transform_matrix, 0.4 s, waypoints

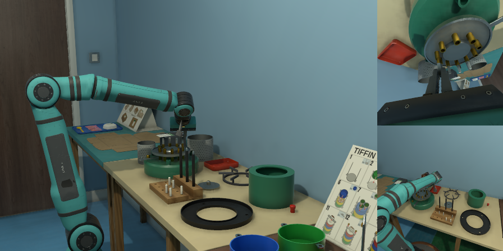R 545 -68 165, 42 49 -77, -76 65 0, 7. Camera -799 -1504 614, 68 71 -20, 72 -70 -2
matrix: -0.501 -0.757 0.419 0.545 -0.579 0.654 0.487 -0.068 -0.642 0.001 -0.766 0.165; gripper: 0.007

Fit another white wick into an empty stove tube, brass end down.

matrix: -0.502 -0.757 0.419 0.545 -0.579 0.654 0.488 -0.068 -0.643 0.002 -0.766 0.152; gripper: 0.000
